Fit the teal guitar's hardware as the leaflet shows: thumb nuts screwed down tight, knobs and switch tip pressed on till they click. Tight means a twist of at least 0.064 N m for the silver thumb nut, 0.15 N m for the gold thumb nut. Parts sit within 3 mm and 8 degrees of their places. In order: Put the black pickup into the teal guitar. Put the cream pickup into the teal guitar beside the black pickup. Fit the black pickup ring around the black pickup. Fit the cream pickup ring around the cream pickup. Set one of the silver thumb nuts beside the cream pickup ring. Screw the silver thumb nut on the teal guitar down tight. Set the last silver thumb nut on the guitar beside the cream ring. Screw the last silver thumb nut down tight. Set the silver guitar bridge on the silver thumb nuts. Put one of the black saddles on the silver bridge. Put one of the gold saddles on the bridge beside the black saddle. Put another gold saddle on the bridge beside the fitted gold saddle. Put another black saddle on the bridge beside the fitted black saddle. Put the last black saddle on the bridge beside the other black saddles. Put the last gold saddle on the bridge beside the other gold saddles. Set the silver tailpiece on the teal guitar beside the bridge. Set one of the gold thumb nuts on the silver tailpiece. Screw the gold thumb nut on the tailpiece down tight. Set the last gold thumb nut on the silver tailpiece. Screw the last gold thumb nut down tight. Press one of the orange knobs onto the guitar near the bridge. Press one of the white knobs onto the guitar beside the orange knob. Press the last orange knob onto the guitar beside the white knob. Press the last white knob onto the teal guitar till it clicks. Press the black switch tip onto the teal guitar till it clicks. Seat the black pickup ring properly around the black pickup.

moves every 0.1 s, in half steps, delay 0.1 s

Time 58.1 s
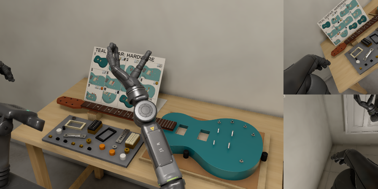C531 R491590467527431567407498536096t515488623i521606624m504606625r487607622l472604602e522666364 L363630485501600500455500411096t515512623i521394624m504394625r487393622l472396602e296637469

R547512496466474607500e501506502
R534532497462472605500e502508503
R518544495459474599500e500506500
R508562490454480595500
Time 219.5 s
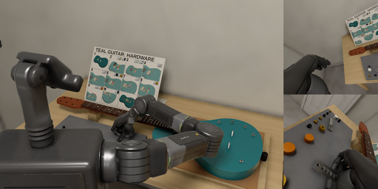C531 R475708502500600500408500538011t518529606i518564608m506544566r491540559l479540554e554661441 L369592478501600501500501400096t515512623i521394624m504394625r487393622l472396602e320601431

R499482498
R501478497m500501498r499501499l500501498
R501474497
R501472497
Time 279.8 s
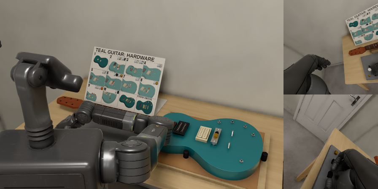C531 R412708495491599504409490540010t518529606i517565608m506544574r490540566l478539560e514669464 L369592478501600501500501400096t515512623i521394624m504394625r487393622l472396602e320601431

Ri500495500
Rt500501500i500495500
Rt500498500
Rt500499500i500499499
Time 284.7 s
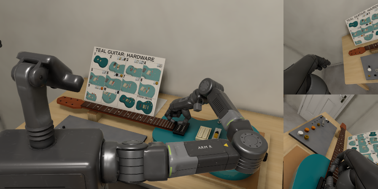C531 R535680488491599504409490541003t518533606i519558608m506545563r490543556l478542551e573643405 L369592478501600501500501400096t515512623i521394624m504394625r487393622l472396602e320601431

R611498495
R609498496
R604500494
R596502495
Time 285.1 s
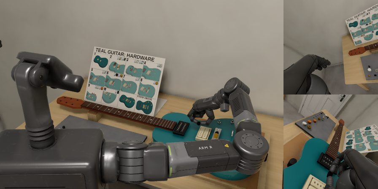C531 R558680487490599504409489541003t518533606i519558608m506545563r490543556l478542551e574642403 L369592478501600501500501400096t515512623i521394624m504394625r487393622l472396602e320601431

R582508495t502506497
R563518496
R541526498
R518530500
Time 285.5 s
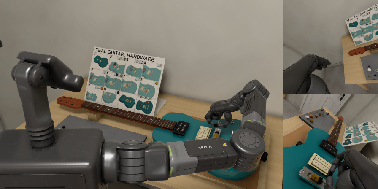C531 R574683486490599504409489541003t519533606i519558608m506545563r490543556l478542551e573644408 L370592478501600501500501400096t515512623i521394624m504394625r487393622l472396602e320601431

R504524500
hold
hold
hold
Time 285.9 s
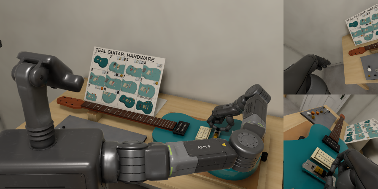C531 R576687486491599504409490541003t519533606i519558608m506545563r490543556l478542551e572646409 L369592478501600501500501400096t515512623i521394624m504394625r487393622l472396602e320601431

hold
hold
R496496500
R494496501
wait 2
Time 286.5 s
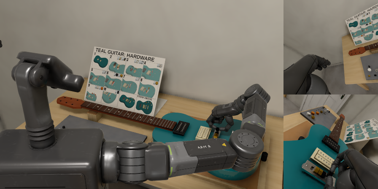C531 R575687487491600504409490541003t519533606i519558608m506545563r490543556l478542551e572646409 L370592478501600501500501400096t515512623i521394624m504394625r487393622l472396602e320601431

hold
R499500498501498502500
R500502500501496502500
R498506501e499494503
R496506502e500492500
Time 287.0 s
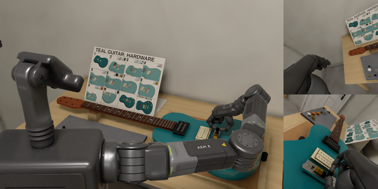C531 R575687487490599504409489540003t519533606i519558608m506545563r490543556l478542551e572646409 L370592478501600501500501400096t515512623i521394624m504394625r487393622l472396602e320601431

R497504499e500496496
R498502496e500506500
R498504496e500506500
hold
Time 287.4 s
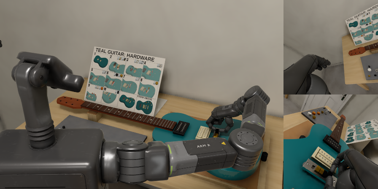C531 R575689487490599504409489539003t519533606i519558608m506545563r490543556l478542551e572645410 L369592478501600501500501400096t515512623i521394624m504394625r487393622l472396602e320601431

R497504499
R497504499
hold
hold
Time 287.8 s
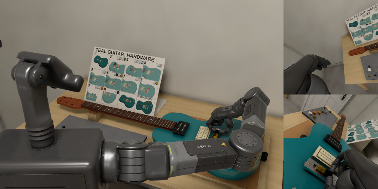C531 R575690487490599504409489539003t519533606i519558608m506545563r490543556l478542551e572646409 L370592478501600501500501400096t515512623i521394624m504394625r487393622l472396602e320601431

hold
R497498499
R498500501t500504498i501496498
Rt500501499i500498499
Rt500499500i500501500
Rt500498500
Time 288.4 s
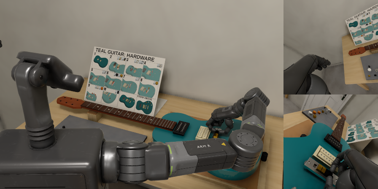C531 R575691487490599504409489539003t519533606i519558608m506545563r490543556l478542551e572646409 L369592478501600501500501400096t515512623i521394624m504394625r487393622l472396602e320601431

Rt500497500i500502500
Rt500497501i500502500
Rt500496500i499506500m500500502r500499501l500499501
Rt499498500m500499506r500499502
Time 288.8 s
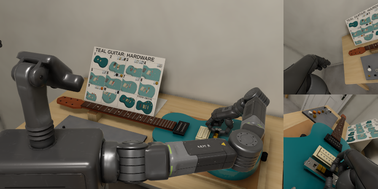C531 R575691487490599504409489539007t519531606i519560608m506545563r490543556l478542551e572646410 L370592478501600501500501400096t515512623i521394624m504394625r487393622l472396602e320601431

Rm500500506r500498506l501498505
Rm500500506r500499504l501499503
Rm500500505r500497504l501499506
R497494499m500499504r500499505
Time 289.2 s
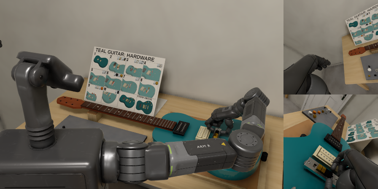C531 R575691487490599504409489539012t518528606i518566608m506544569r490541560l478540554e572646410 L370592478501600501500501400096t515512623i521394624m504394625r487393622l472396602e320601431

R497488499i500499499m500499503l501499504
R497482499r500501503l500500502
R499476498m500500501l500500501
R499474498r500500501
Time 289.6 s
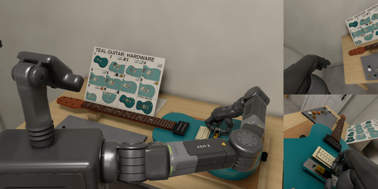C531 R575690487490599504409489539011t518528606i518565608m506543574r490540565l479539559e572646410 L370592478501600501500501400096t515512623i521394624m504394625r487393622l472396602e320601431

R499474498
R497482499
R497490499
hold
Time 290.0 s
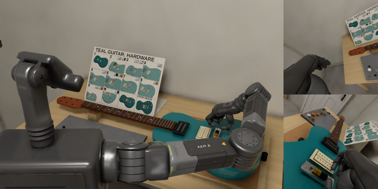C531 R575685487490599504409489539011t518528606i518565607m506543574r490540566l478539560e572645410 L370592478501600501500501400096t515512623i521394624m504394625r487393622l472396602e320601431

hold
hold
R482482500
R465470501
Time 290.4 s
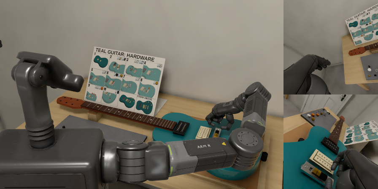C531 R575685487490599504409489539011t518528606i518565607m506543574r490540566l478539560e572645410 L370592478501600501500501400096t515512623i521394624m504394625r487393622l472396602e320601431

R437470504
R413482505
R395492504
R390496507
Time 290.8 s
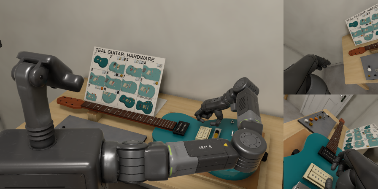C531 R561680488490599504409490539011t518528606i518565607m506543574r490540566l478539560e573643406 L369592478501600501500501400096t515512623i521394624m504394625r487393622l472396602e320601431

R385498507
R386498509
R387498506
R387498506e497504517
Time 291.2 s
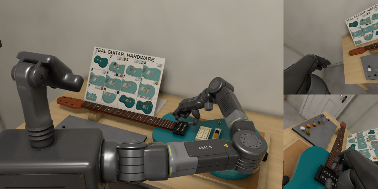C531 R539680489491599504409490539011t518528606i518565607m506543574r490540566l478539560e573643405 L369592478501600501500501400096t515512623i521394624m504394625r487393622l472396602e320601431

R387498506
R386498509
R388498508
R388498508
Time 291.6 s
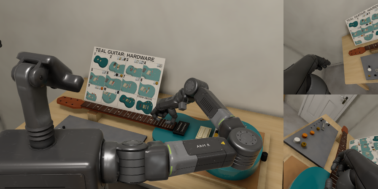C531 R516680491491599504409490539011t518528606i518565607m506543574r490540566l478539560e572645411 L369592478501600501500501400096t515512623i521394624m504394625r487393622l472396602e320601431

R387498506
R387498506
R387498506e470514566
R387498506500502500500
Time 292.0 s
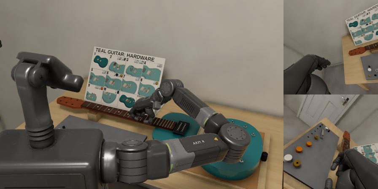C531 R493680493490599504409490539011t518528606i518565607m506543574r490540566l478539560e568650422 L369592478501600501500501400096t515512623i521394624m504394625r487393622l472396602e320601431

R390498507
R387498506
R387498506
R389498505
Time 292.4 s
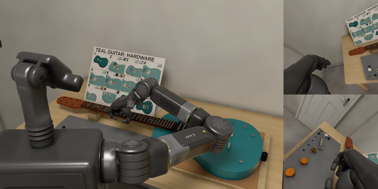C531 R473680494491599504409490540011t518528606i518565607m506543574r490540566l478539560e559653437 L369592478501600501500501400096t515512623i521394624m504394625r487393622l472396602e320601431

R387498506e431504574
R390496507e427500569
R390498507e421500566
R389498505
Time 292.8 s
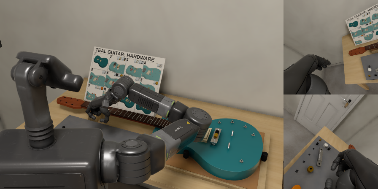C531 R451680496491600504409490540011t518528606i518565607m506543574r490540566l478539560e545654452 L369592478501600501500501400096t515512623i521394624m504394625r487393622l472396602e320601431

R391498504
R389498505
R392498506
R392500506
